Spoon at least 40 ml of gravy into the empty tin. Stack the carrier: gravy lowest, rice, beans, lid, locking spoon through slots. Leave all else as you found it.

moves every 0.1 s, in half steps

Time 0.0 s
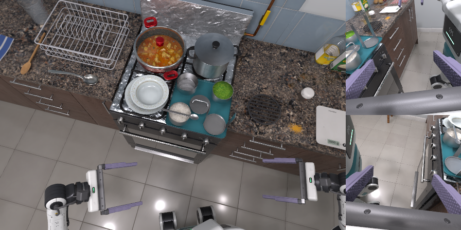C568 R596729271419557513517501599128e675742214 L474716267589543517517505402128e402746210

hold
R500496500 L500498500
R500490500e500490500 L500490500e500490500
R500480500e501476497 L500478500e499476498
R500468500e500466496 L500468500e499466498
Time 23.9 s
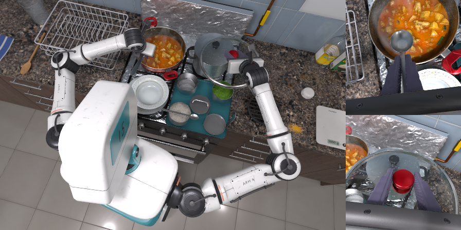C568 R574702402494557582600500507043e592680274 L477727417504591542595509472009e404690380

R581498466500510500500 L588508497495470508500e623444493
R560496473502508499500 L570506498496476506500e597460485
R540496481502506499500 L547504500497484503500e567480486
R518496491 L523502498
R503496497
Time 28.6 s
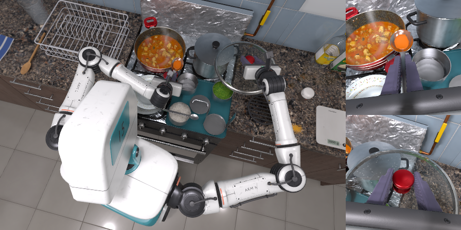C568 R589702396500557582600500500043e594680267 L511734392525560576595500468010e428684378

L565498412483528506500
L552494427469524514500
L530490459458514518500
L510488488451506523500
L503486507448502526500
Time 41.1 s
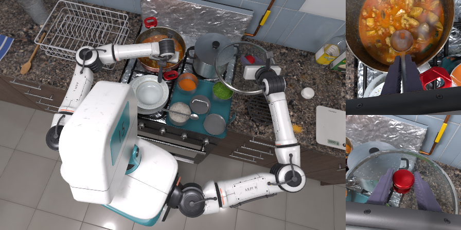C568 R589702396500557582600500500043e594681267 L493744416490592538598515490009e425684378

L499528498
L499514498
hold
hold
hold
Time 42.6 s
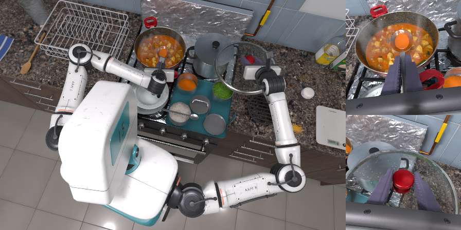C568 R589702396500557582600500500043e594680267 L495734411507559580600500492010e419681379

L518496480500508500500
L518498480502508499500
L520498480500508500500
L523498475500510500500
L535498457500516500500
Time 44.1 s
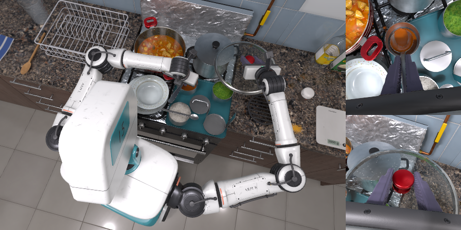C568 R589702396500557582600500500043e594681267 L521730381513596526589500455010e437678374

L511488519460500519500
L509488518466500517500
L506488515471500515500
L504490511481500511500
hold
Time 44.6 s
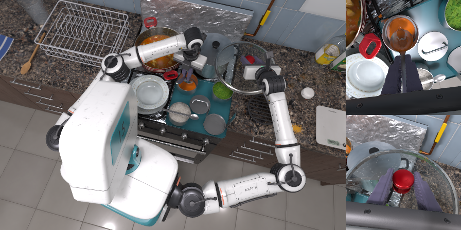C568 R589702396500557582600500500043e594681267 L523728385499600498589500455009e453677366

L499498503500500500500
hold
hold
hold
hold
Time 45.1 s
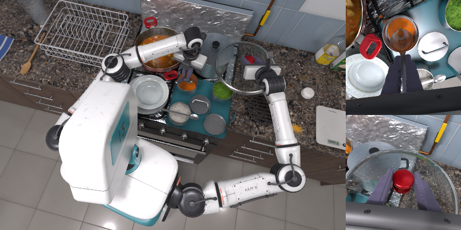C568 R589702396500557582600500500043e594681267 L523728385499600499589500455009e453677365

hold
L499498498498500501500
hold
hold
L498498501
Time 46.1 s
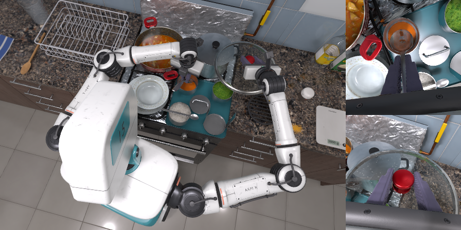C568 R589702396500557582600500500043e594681267 L522730383507599514589500455009e445678370

L487516477538500482500
L488518473543500478500
L485518471549500476500
L486514473547502476500
L490506480539502479500
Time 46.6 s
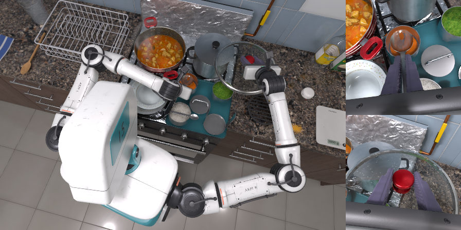C568 R589702396500557582600500500043e594681267 L518734377527580553589500455009e434677375

L497498493530500484500
L498492507524498489500
L480488539512488493500
L460486570504480499500
L444484591498474501500
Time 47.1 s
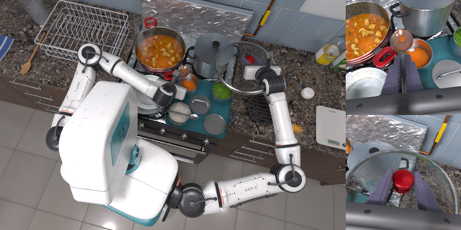C568 R589702396500557582600500500043e594681267 L513732387525570567593500464009e430676376

L436484597494470502500
L434484597488470507500
L435486595480472514500
L437492583466476523500
L446502567457482527500
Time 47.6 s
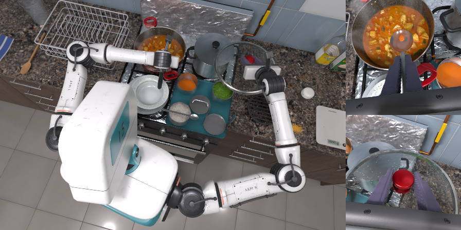C568 R589702396500557582600500500043e594681267 L495729412498585553599509488009e421676378

L469530542463488520500
L491556521474494512500
L500562506489498504500
L501554502498498501500
L498544501
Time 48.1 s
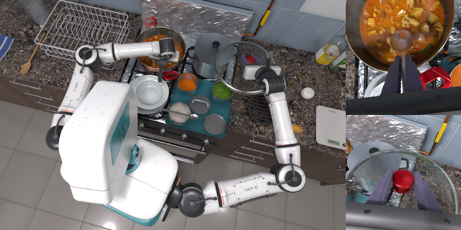C568 R589702396500557582600500500043e594681267 L493742416489592537598515491009e426682378

L499534498
L499518498
hold
hold
hold
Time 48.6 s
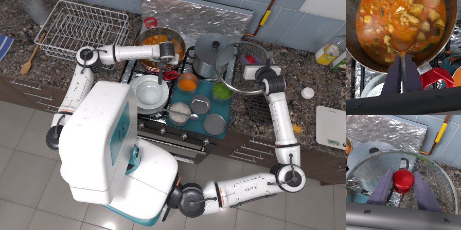C568 R589702396500557582600500500043e594681267 L493747416489592538598515491010e426684378

hold
hold
hold
hold
hold
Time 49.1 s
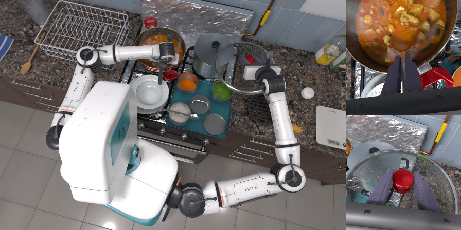C568 R589702396500557582600500500043e594681267 L493747416489592538598515491010e426684378

L498478488527498492500e477480502
L497460480554498484500
L494456485568498477500
L497464493566498477500
L505468490543504484500
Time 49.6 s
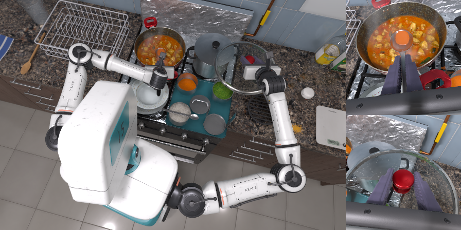C568 R589702396500557582600500500043e594680267 L492738413502563578600502496010e420680379

L512470485519508493500
L513478482506508498500
L516490481500508500500
L519496482500508500500
L520498480500508500500
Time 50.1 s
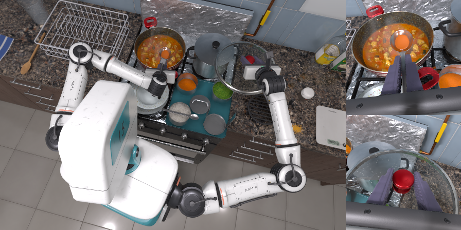C568 R589702396500557582600500500043e594680267 L497734409509559580599500489010e421678378

L519498478500508500500
L523498475500510500500
L535498457500516500500e521492494
L549498437498522501500e531488491
L563498417498528501500
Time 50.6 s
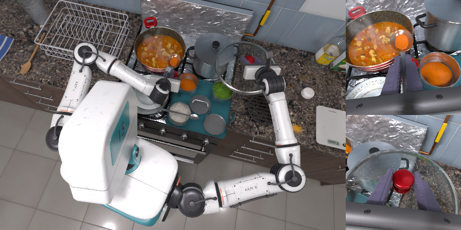C568 R589702396500557582600500500043e594680267 L507734397521560577596500474010e426677377

L568500407494530502500
L562498413483528506500
L551494430469524514500
L530490459456514519500
L510488488449504523500
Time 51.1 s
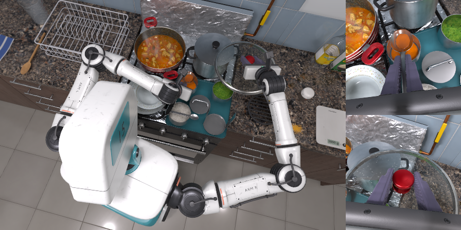C568 R589702396500557582600500500043e594680267 L520733379526581553589501455009e434676375

L503486507448500526500
L506486515450500525500
L509486518455500523500
L510486520460500519500
L509486518464500518500
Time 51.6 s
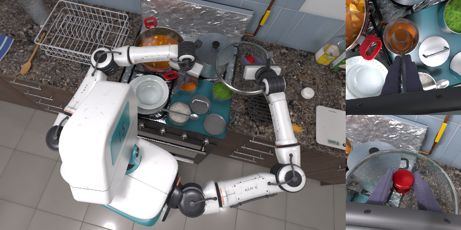C568 R589702396500557582600500500043e594680267 L522729383506599511589500455009e443677371

L506488515471500515500
L504492511480500510500
hold
hold
L498498501
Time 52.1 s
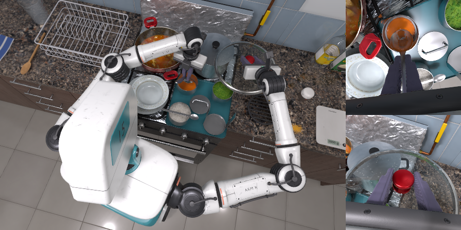C568 R589702396500557582600500500043e594681267 L523728385500600498589500455009e453677365

hold
hold
hold
hold
hold
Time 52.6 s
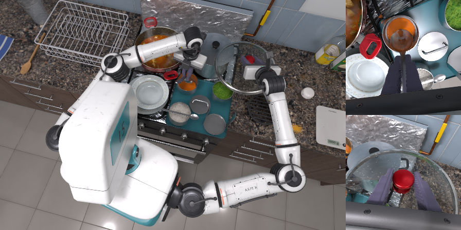C568 R589702396500557582600500500043e594681267 L523728385500600498589500455009e453677366

hold
hold
hold
L498504494509500497500
L494510489522500490500
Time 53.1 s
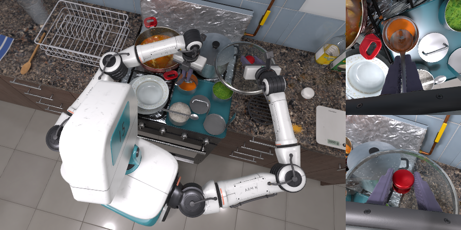C568 R589702396500557582600500500043e594681267 L523729384502600504589500455009e451677367

L489514483530500484500
L488514479535500480500
L486516475541500478500
L485518471547500476500
L485516471547500476500
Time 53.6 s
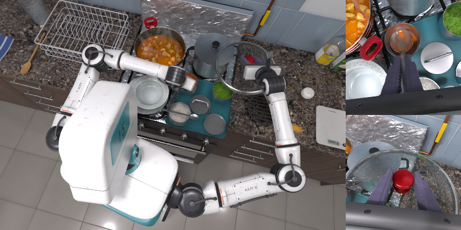C568 R589702396500557582600500500043e594681267 L519733379521588542589500455009e435675374

L489512476544500480500
L494504485536500482500
L499496496529500485500
L491490521518496491500
L473488553509486497500
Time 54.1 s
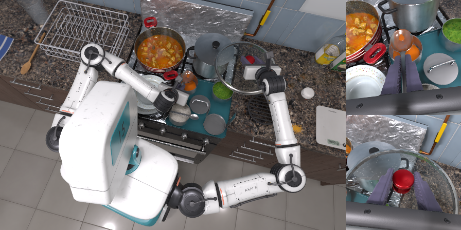C568 R589702396500557582600500500043e594681267 L517733380530570565590500457009e434674374

L453486579502476499500
L441484593498472501500
L436482597493470503500e448492511
L434484597485472510500e455490506
L435488590473474519500e471492502
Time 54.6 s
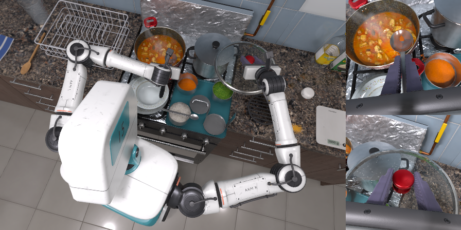C568 R589702396500557582600500500043e594680267 L500729405509577563598503482009e422673377

L439496578460478525500
L455512557456484525500
L480542533466490517500
L495560515482494509500
L500560504494498502500
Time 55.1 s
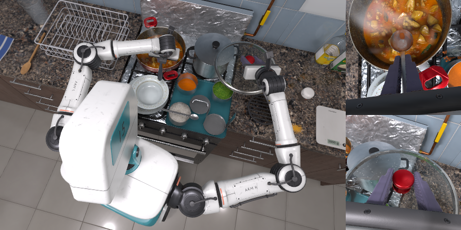C568 R589702396500557582600500500043e594680267 L493739416489592537598515491009e426677377

L500548500
L499540498
L500528500
L500512500
hold
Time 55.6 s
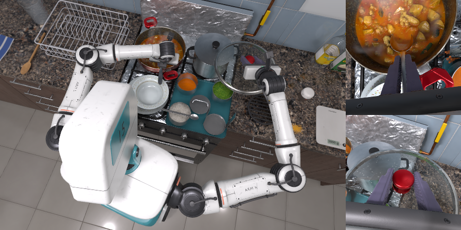C568 R589702396500557582600500500043e594681267 L493747417490592538598515491010e426682378

hold
L499500498
hold
L497500499
hold
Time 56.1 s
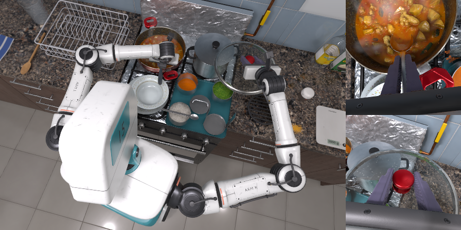C568 R589702396500557582600500500043e594681267 L493747416490592538598515491010e426682378

hold
hold
hold
hold
hold
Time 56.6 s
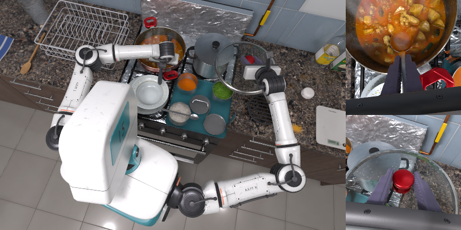C568 R589702396500557582600500500043e594681267 L493747416490592538598515491010e425682378

hold
hold
L498478488527498492500
L494458479554496484500
L494454483569496479500
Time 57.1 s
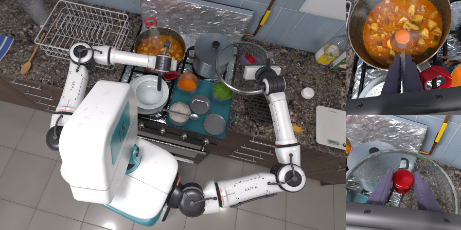C568 R589702396500557582600500500043e594681267 L492741414496579561600509496010e421679378

L497464493566498477500
L507468489543504484500
L512470485519508493500
L513480482506508498500
L516492481502508499500
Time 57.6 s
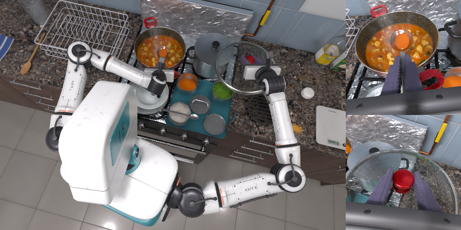C568 R589702396500557582600500500043e594681267 L494734410507559580600500492009e420676378

L518496480500508500500
L520498480500508500500
L520498480500508500500
L523498475500510500500
L535498457500516500500e519490495
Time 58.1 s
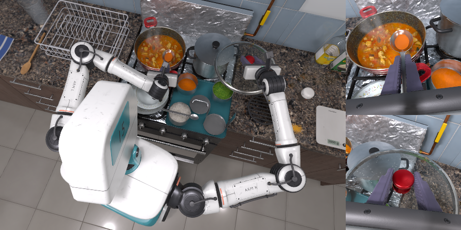C568 R589702396500557582600500500043e594681267 L501734404514559579599500483009e423676377

L549498437498522501500
L561498418496528501500
L570500406494530502500
L563498412483528506500
L551496430469524514500
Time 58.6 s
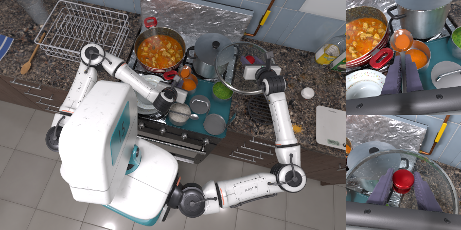C568 R589702396500557582600500500043e594680267 L518734382530568567591501459009e433675375

L528490462456514519500
L508486488451504523500
L503486507448500526500
L506486515450500525500
L511486517455500523500
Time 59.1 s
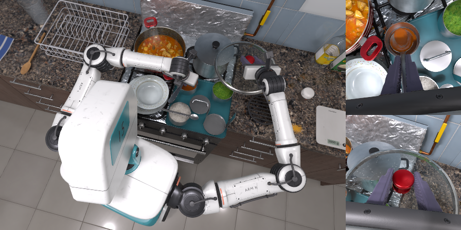C568 R589702396500557582600500500043e594680267 L521731381513596526589500455009e437675373

L509486518459500522500
L509486518464500518500
L506488517471500513500
L504492511480500510500
hold
